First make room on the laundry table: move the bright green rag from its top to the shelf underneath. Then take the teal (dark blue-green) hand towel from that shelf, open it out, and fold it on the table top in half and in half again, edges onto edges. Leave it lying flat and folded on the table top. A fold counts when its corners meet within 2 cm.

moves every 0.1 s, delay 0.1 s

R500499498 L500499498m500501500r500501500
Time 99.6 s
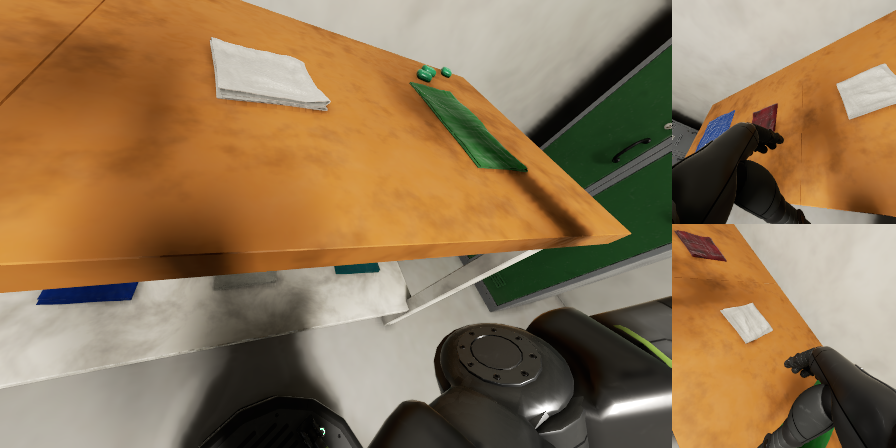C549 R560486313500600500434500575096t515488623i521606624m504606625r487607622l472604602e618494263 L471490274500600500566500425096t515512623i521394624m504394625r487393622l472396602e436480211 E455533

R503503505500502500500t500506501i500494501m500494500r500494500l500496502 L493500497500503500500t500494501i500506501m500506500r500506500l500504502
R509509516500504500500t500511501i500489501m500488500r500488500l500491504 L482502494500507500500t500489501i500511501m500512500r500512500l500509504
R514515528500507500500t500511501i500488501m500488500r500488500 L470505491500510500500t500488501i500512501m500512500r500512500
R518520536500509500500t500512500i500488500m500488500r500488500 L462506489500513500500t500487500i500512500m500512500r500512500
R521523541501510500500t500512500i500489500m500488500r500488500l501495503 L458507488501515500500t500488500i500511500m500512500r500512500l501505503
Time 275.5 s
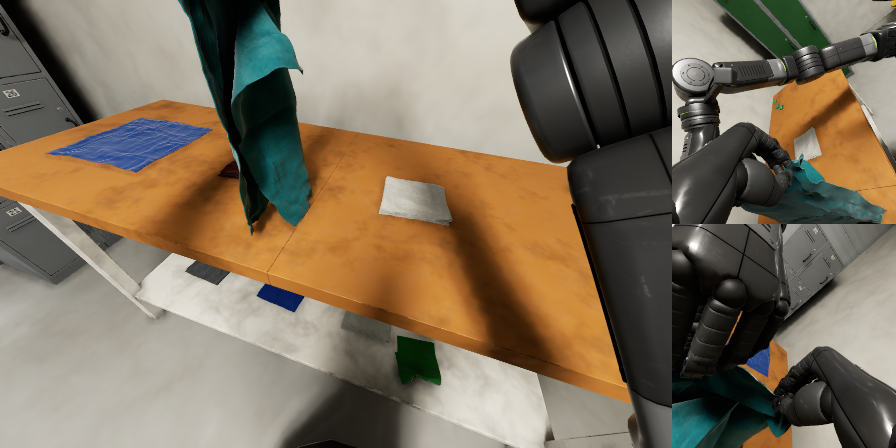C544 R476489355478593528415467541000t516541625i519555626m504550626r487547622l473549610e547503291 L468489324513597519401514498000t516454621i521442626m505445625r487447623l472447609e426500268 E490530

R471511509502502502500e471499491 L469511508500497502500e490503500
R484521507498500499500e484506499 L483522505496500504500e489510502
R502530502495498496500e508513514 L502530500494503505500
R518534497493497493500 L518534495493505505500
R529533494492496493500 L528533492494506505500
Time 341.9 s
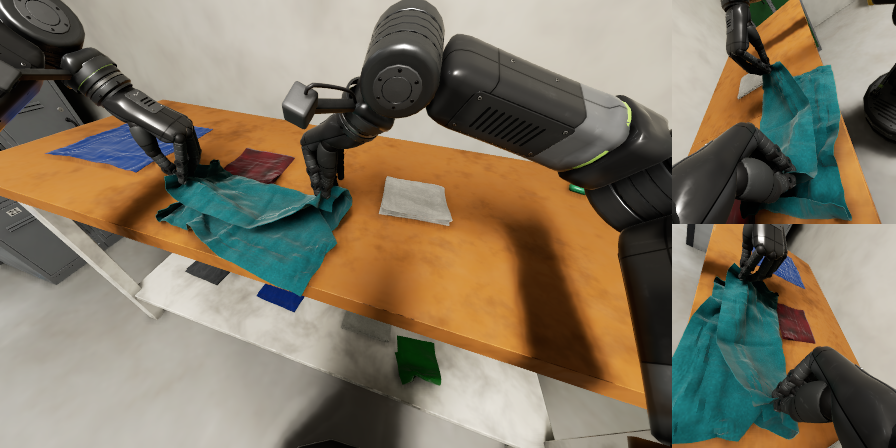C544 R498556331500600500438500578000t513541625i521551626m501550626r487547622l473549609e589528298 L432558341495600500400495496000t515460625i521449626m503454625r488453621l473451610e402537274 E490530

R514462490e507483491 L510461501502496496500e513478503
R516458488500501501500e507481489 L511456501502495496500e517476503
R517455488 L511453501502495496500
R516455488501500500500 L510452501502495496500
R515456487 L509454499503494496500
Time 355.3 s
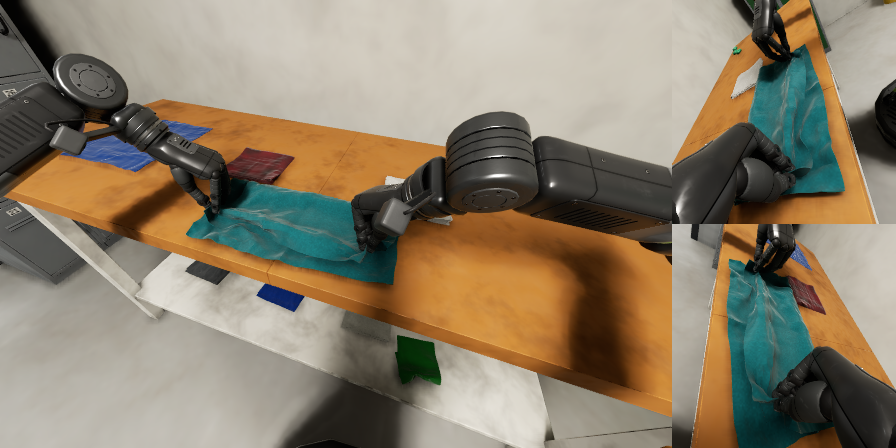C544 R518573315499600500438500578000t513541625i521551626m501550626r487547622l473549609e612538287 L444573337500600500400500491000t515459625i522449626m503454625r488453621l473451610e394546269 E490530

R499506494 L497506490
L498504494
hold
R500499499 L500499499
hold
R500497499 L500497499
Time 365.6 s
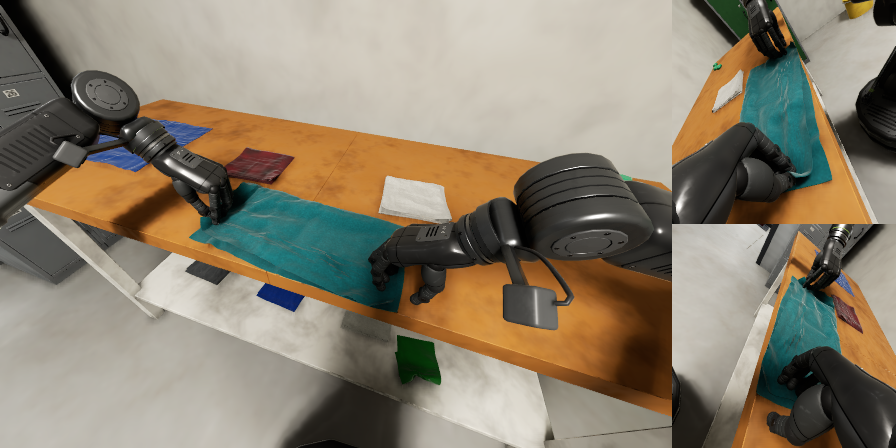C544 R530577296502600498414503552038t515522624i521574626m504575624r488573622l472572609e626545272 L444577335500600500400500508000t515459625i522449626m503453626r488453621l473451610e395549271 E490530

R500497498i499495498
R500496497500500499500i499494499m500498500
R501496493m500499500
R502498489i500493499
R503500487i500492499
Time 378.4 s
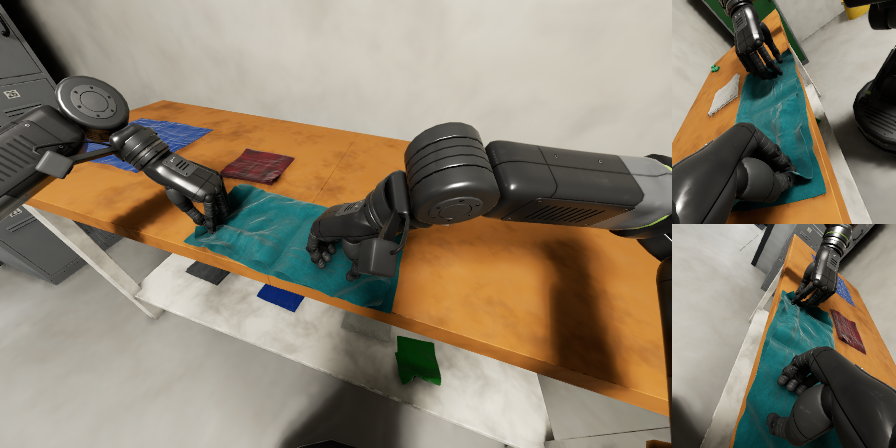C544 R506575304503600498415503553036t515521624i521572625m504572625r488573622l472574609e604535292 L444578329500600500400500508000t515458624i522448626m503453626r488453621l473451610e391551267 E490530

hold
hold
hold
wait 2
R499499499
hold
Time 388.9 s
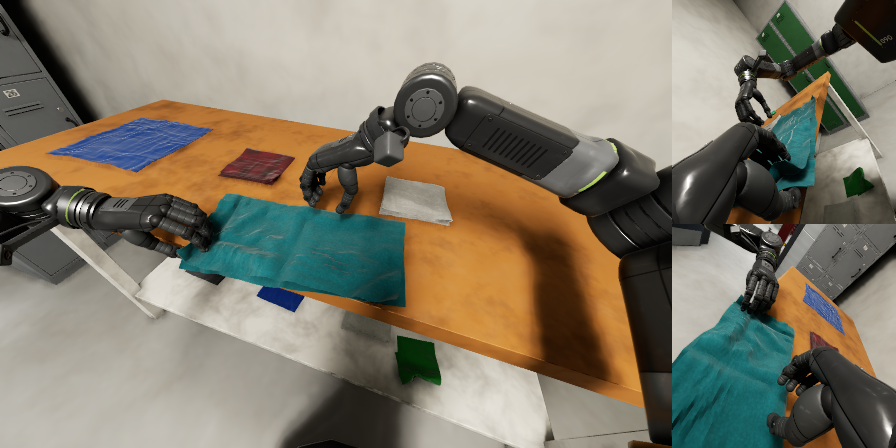C544 R500564332492600503407492535036t515521624i521572625m504572625r488573622l472574609e598538297 L442580315556583503417556496034t515478624i521429625m504429625r488428622l473426609e376568244 E490530

hold
L501499499
hold
hold
L505497498
L508495497500501500500
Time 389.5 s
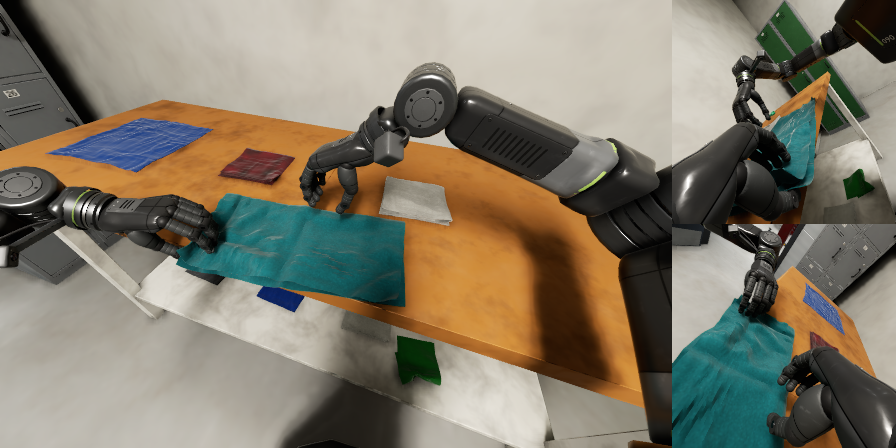C544 R500564332492600503407492535036t515521624i521572625m504572625r488573622l472574609e598538297 L444580315556583503417556496034t515478624i521429625m504429625r488428622l473426609e376568244 E490530

L508492498500501501500
L505489499500501502500
L504488501501502504500
L504489502500502505500
L504491505500502505500
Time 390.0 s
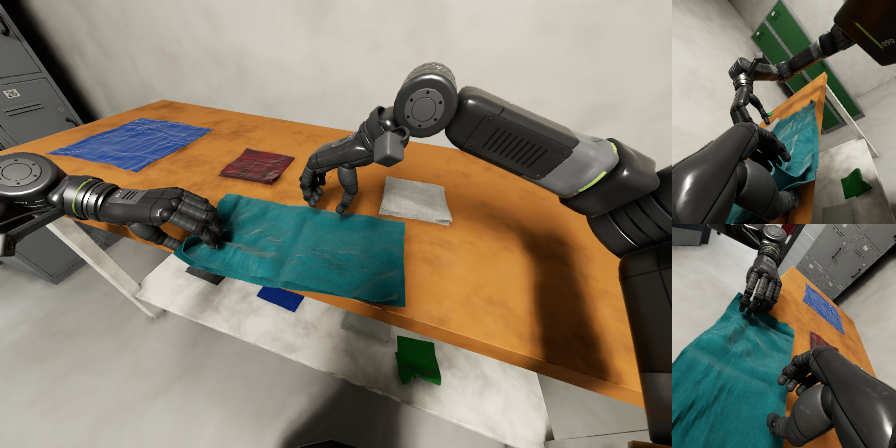C544 R500564332492600503407492535036t515521624i521572625m504572625r488573622l472574609e598538297 L447575315553585502415553498034t515478624i521429625m504429625r488428622l473426609e377566246 E490530

L504493507500503504500e507491514
L503496504500502503500
hold
hold
hold
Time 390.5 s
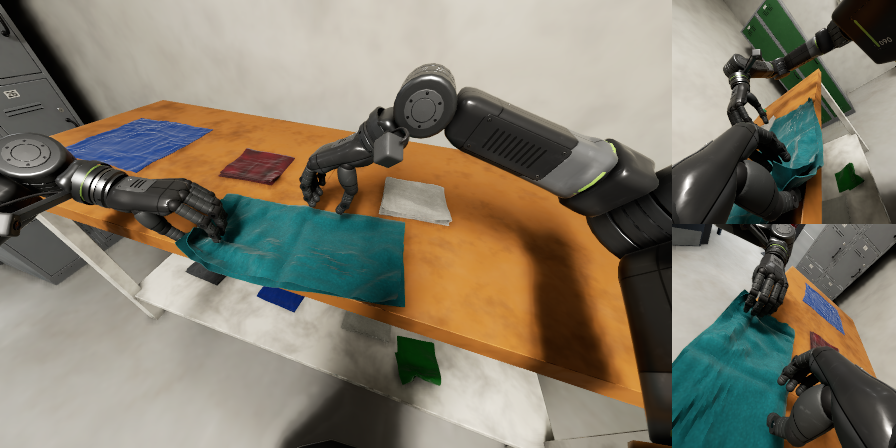C544 R500565332492600503407492535036t515521624i521572625m504572625r488573622l472574609e598538297 L448574317548588500412548500034t515478624i521429625m504429625r488428622l473426609e379563251 E490530

R488498503500499500500 L501499500500500503500t500497500m500502500r500503500l500503500
R475498508500497500500 L501500500501500507500t500495500i500503500m500504500r500505500l500505500
R467498510500496500500 L500501500501500508500t500495500i500503501m500504500r500505500l500505500
R466497510500496501500e466496513 L499502499500500508500t500495500i500503501m500504500r500505500l500505500
R465497510501497501500 Lt500496500i500504500m500504500r500505500l500505500
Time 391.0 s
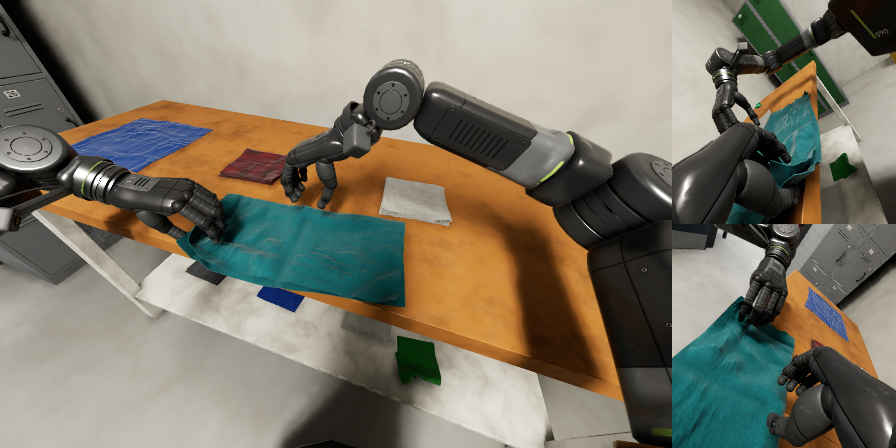C544 R490564336492600502405492531036t515521624i521572625m504572625r488573622l472574609e589538301 L448575317540592500408540500026t515473624i521431625m504433625r488433622l473431609e380561252 E490530

R466497510501497501500 L499499499t500496500i500506500m500504500r500505500l500505500
R467498510501497500500 L498500499t500496500i500506500m500504500r500505500l500505500
R466498510501496500500 L498500499t500496500i500505500m500504500r500505500l500505500
R466499510500496500500 L498500499t500496500i500506500m500504500r500505500l500505500
R466500510500497499500 L498500499t500496500i500506500m500505500r500505500l500505500
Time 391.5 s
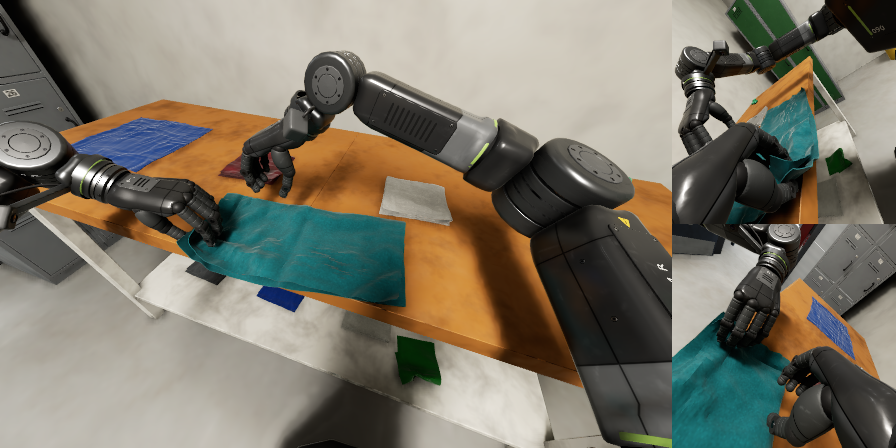C544 R471563341492600502403492524036t515521624i521572625m504572625r488573622l472574609e570536306 L447575317538593500407538501013t516467624i521438626m504439625r488441622l473439609e380560252 E490530

R466500510500498498500e455496500 L498500499t499496500i500506500m500505500r500505500l500505500
R467501509500498498500e455496497 L498500499t499496500i500506500m500505500r500505500l500505500
R472500508500498499500 Lt500495500i500506500m500505500r500505500l500505500
R478500505500498499500 L500499499t500495500i500506499m500505500r500505500l500505500
R489500503 Lt500495500i500507498m500505500r500505500l500505500
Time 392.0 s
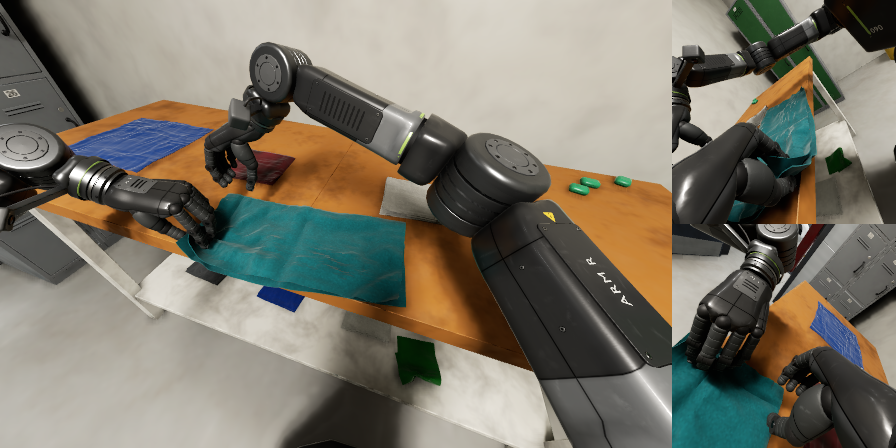C544 R454564347495600500402495520036t515521624i521572625m504572625r488573622l472574609e547536306 L445576317538593500407538501000t515461625i521447626m504446625r488448622l472446609e380561251 E490530

R497499501 Lt500494499m500505500l500504500
Lt500493500m500505500
Lt501490497m500502499
Lt502477491i498512496m501506497
Lt504464483i497520491m501511494
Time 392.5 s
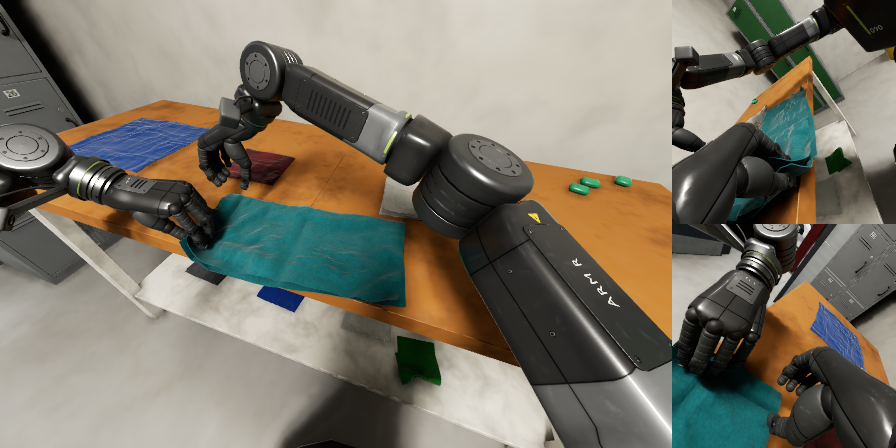C544 R452565348495600500402495519036t515521624i521572625m504572625r488573622l472574609e542536305 L445576317538593500407538501000t514460626i522448626m504449626r488453622l472451609e380561251 E490530

Lt505461482i497522490m501512494
hold
hold
L501499499
R502498498 Li498523489
hold
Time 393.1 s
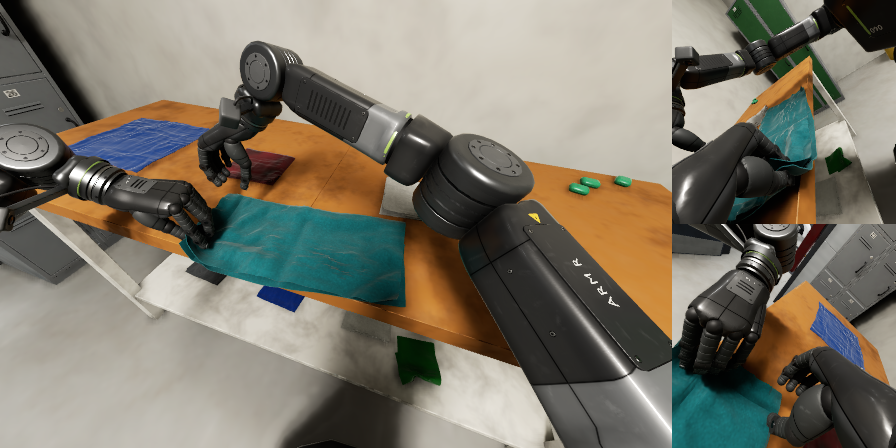C544 R452565348495600501402495519036t515521624i521572625m504572625r488573622l472574609e542536305 L445576317538593500407538501000t514458626i521447626m502451626r488453622l472451609e380561251 E490530

hold
R502499499
hold
hold
R497500499t500496500i500504500m500505500r500505500l500505500 L504490500500502503500
R492500500 L507482501500504506500
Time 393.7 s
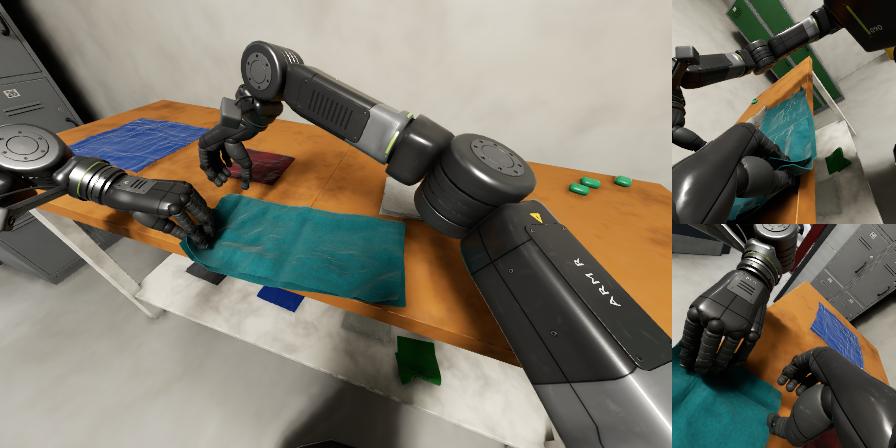C544 R452565348495600501402495520036t515521624i521573625m504572625r488573622l472574609e543536305 L445576317537593500407537501000t514458626i521447626m502450626r488453622l472451609e380561251 E490530

R490501500 L509477501500505507500
R491501500r500501500e486497496 L509478501500505506500
R492501500e487495496 L508479501500504506500e510484515
R493500500e487497495 L507482500501504506500e509484512
R496499500 L505487499
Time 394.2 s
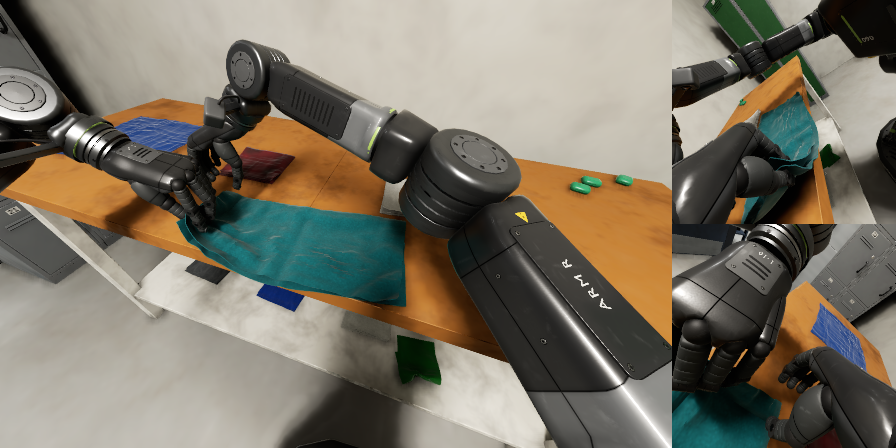C544 R447565348495600500402496519044t515517624i521576625m504577625r488577622l472579609e537534303 L449565318526596497404526509000t514458626i521447626m502450626r488453622l472451609e384553258 E490530

R499499499 L503495499500501501500
hold
hold
hold
R501506499496500499500 L500501499499500499500
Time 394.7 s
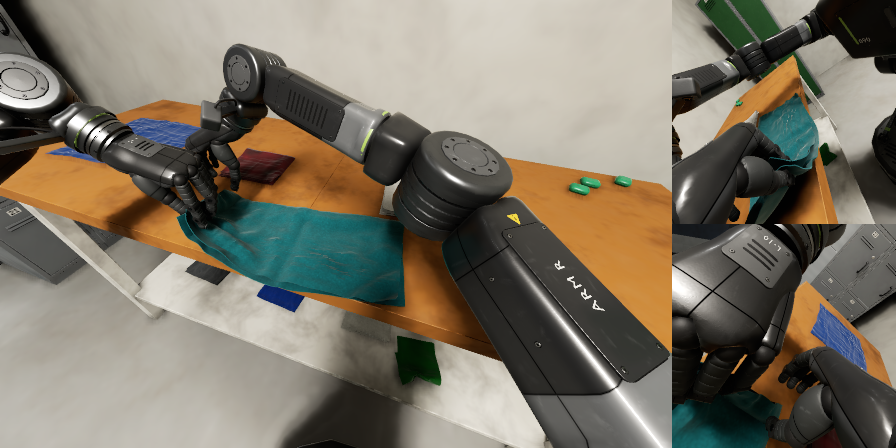C544 R446566348495600500402495519044t515517624i521576625m504577625r488577622l472579609e535534302 L449563318524597497404525511000t514458626i521447626m502450626r488453622l472451609e386551260 E490530

R500513499492500499500 L499503499498500498500
R499518499491500498500 L498505500497500498500
R500518498493500498500 L499505500497501498500
R501516497496500498500 L500503500498501498500
R503512497499500498500 L501501499
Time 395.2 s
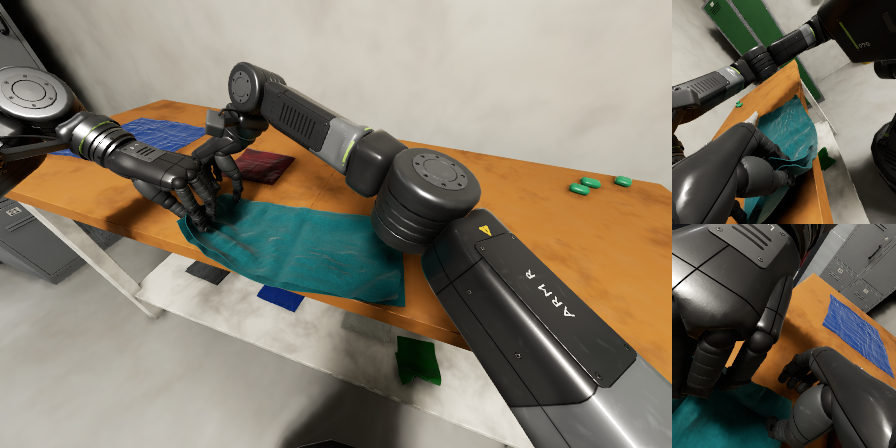C544 R445574348498599488402501520044t515517624i521576625m504577625r488577622l472579609e529538301 L448566318528596493405528510000t514458626i521447626m502450626r488453622l472451609e386553261 E490530

R502507498500500498500 L501500499500500499500
hold
hold
hold
hold
R503498498t500503500i500498500m500497500r500497500l500498500
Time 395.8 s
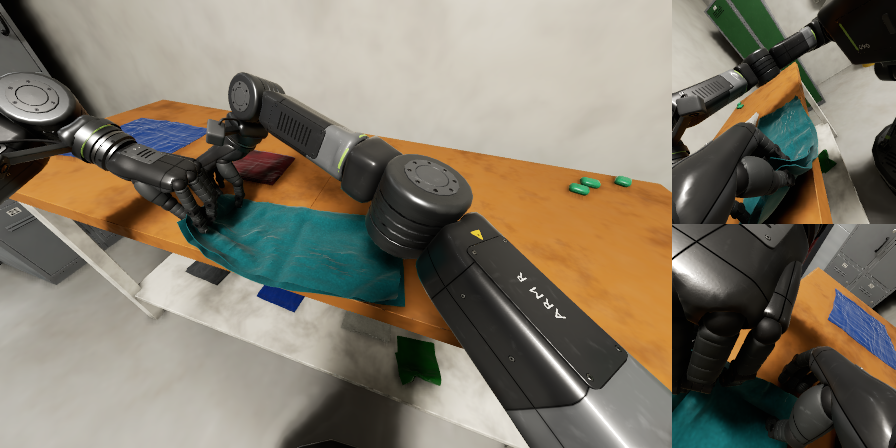C544 R445577348501599488402503520044t515517624i521576625m504577625r488577622l472579609e527540301 L448566318529595492405530510000t514458626i521447626m502450626r488453622l472451609e386554261 E490530

R504498498t500505500i500496500m500495500r500495500l500496500
R505498498r500495500l500496500
R504499498t500504500i500496500m500495500r500495500l501495500
R504499498t500503500i500496500m500495500r500495500l501495500
R504499498t500503500m500495500r500495500l500495500
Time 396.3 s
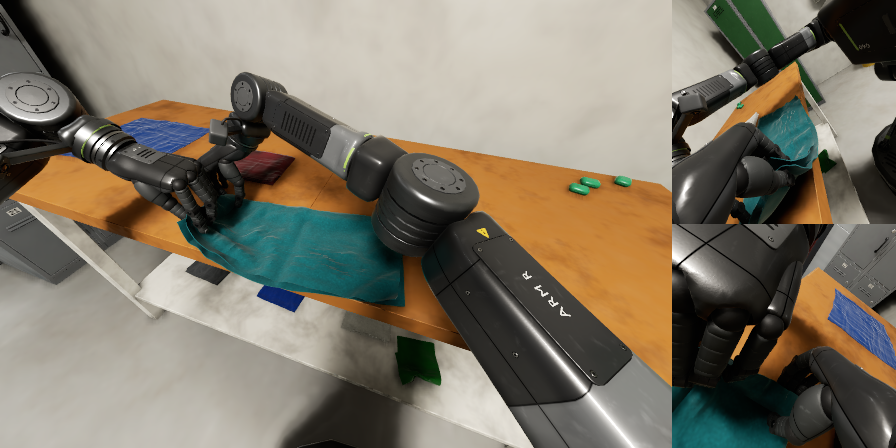C544 R446577347501599488402503520034t515522624i521572625m504571625r488571622l472574609e529540302 L448566318529595492405530510000t514458626i521447626m502450626r488453622l472451609e386554261 E490530

R504498498t500503500i500496500m500495500r500495500l500496500
R504499498t500503500i500497500m500495500r500495500l500495500
R504499498t500503500i500496500m500495500r500494500l500495500
R504499498t500504500i500496500m500495500r500494500l500495500
R504498498t500504500m500495500r500494500l500494500
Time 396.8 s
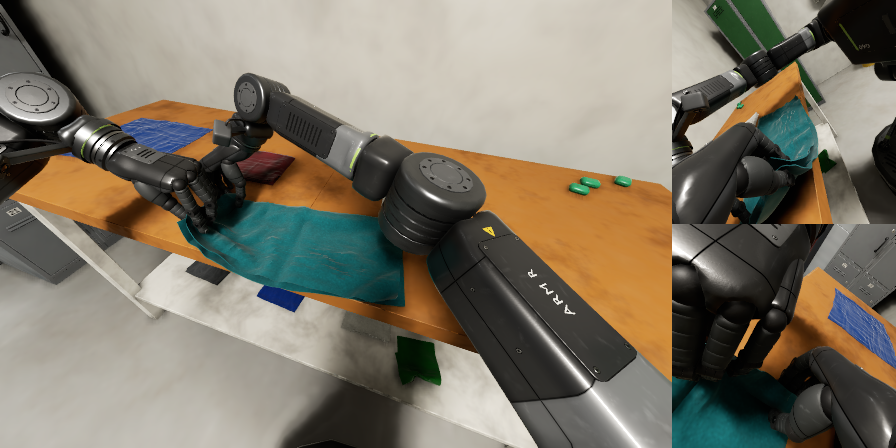C544 R448577347501599488402503520023t515526624i521566625m504563625r488563622l472566609e531540302 L448566318529595492405530510000t514458626i521447626m502450626r488453622l472451609e386554261 E490530

R505498498t500504500i500496500m500495500r500494500l500494500
R505498498t500504500i500496500m500495500r500494500l500494500
R504499498t500504500m500495500r500494500l500494500
R503499498t500504500i500496500m500495500r500494500l500494500
R504499498t500504500i500496500m500495500r500494500l500494500
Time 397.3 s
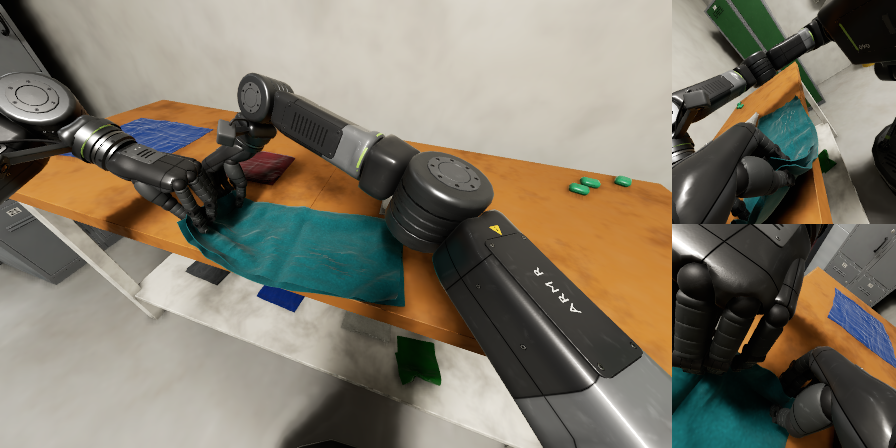C544 R449577347500599488402503520011t515532624i521561625m504556626r488554622l472557610e534540303 L448566318529595492405530510000t514458626i521447626m502450626r488453622l472451609e386554261 E490530

Rt500505500i500496500m500494500r500494499l500494500
Rt500505500i500496500m500494499l501495500
Rt499505500i500496500m500494499
Rt499505500i500496500
Rt499506500i500495500
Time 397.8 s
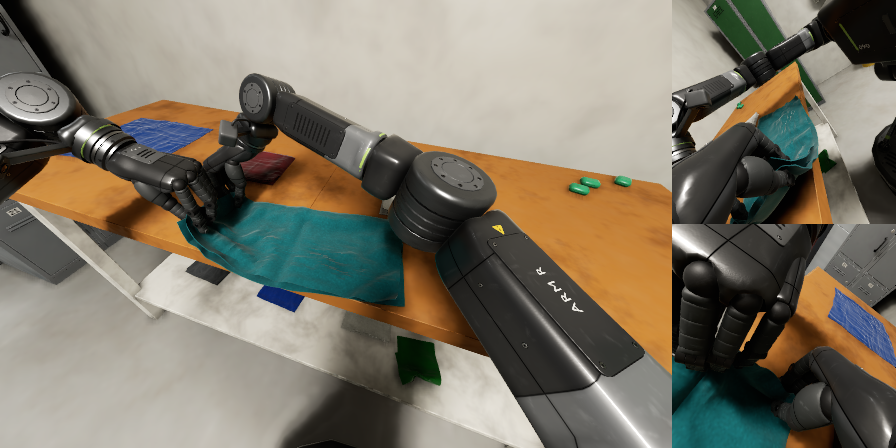C544 R450577347501599488402503520000t515537625i521555625m504549626r487547621l473549610e535540304 L448566318529595492405530510000t514458626i521447626m502450626r488453622l472451609e386554261 E490530

Rt500508499i500495500
Rt500506499i500494499m500497499
Rt500506498i500497499
Rt501518494i499491497m501494497
Rt503530487i498485494m501491495
Rt504537482i497481491m501488494
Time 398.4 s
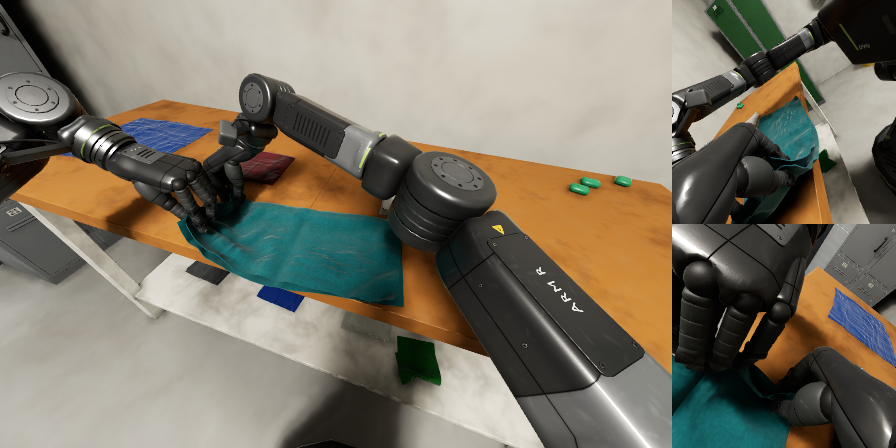C544 R450577347501599488402503520000t515538626i522552626m504549627r487547621l473549610e535540304 L448566318529595492405530510000t514458626i521447626m502450626r488453622l472451609e386554261 E490530

Ri497481491
hold
Rt502536482
R502497498m496488493 L501498499
R503492498 L501496498
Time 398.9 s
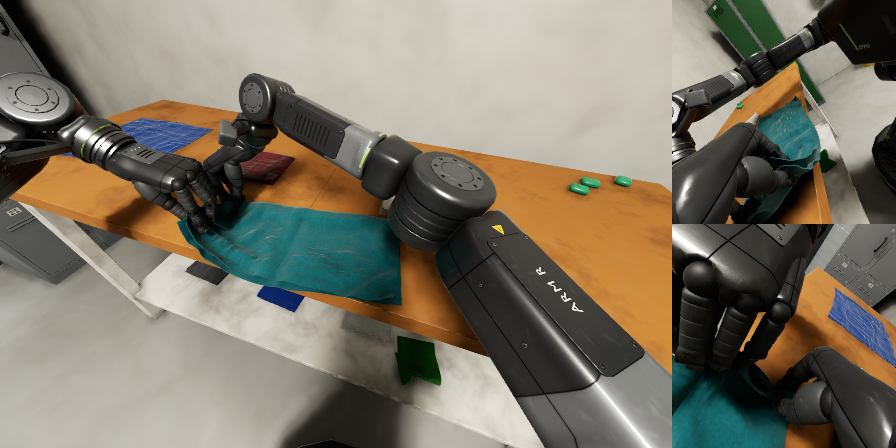C544 R450577347501599488402503520000t517539625i523552626m509550627r487547621l473549610e535540304 L448566318529595492405530510000t514458626i521447626m502450626r488453622l472451609e386554261 E490530

R505485498501500501500 L502494498
R507478498e505487499 L503492497500501501500
R509473498501501501500 L505489497
R513467498501501501500 L507485497499502500500
R516464497501501502500 L509482496
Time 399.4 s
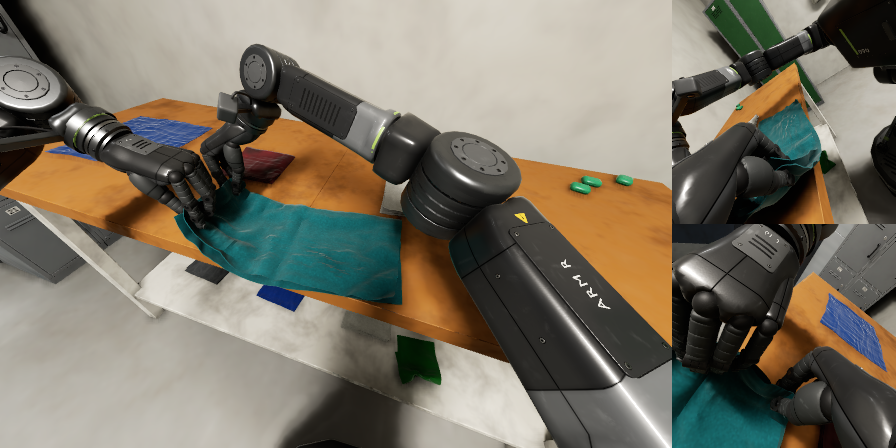C544 R453566346499599489402502521000t517540625i523552626m508550627r487547621l473549610e538535303 L449562317528596492405529511000t514458626i521447626m502450626r488453622l472451609e387552261 E490530

R520464496 L514479495500502501500e507487507
R522467495501500501500 L519476494500502502500
R526468494501500502500 L524473494500502502500
R529472494 L528473495501502502500
R532475494500500502500 L532474494501502503500
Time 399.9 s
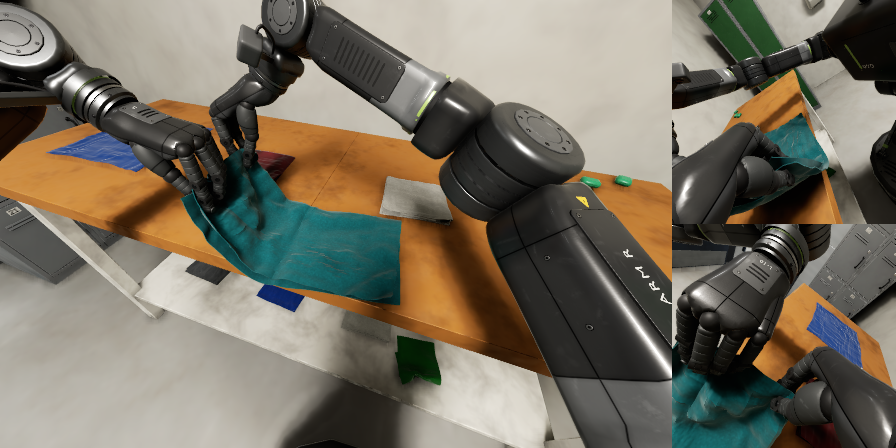C544 R464549344496600491402498521000t517540625i523552626m508550627r487547621l473549610e548527304 L458551315526596490405527514000t514458626i521447626m502450626r488453622l472451609e391546265 E490530

R534479492500500502500e533494499 L534477493500502503500
R537482492500500502500e536495498 L537481492500502503500
R539486492501500502500e538498497 L538486492501502503500e520485513
R539492492500500503500e538504497 L538491492501502503500e520487512
R539494492500500503500e539507496 L538495492501503502500e521490512
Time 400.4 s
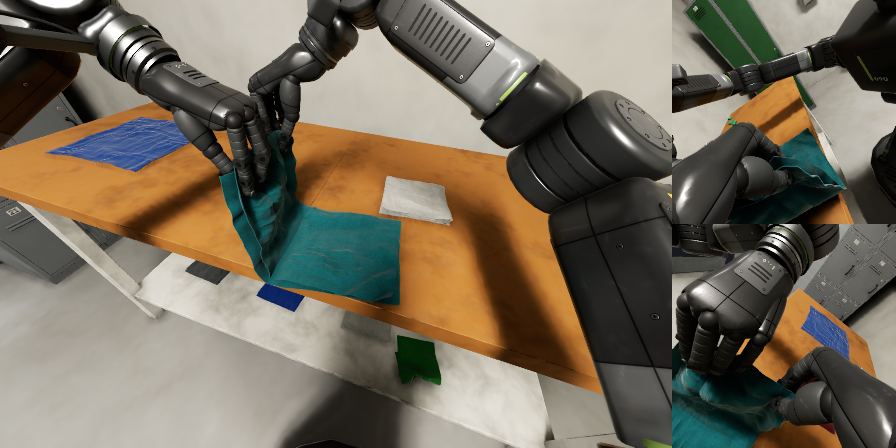C544 R482540341492599492403494521000t517540625i523552626m508550627r487547621l473549610e566524303 L476541312520598491404521519000t514458626i521447626m502450626r488453622l472451609e400538272 E490530

R539499492500500502500e537509495 L538500492501503502500e521493512
R538504492500500502500e537511493 L537504492501502503500
R538508492e535511492 L537507492501502503500
R537511492500499501500 L537510492501502503500
R535514492 L534514492501502503500
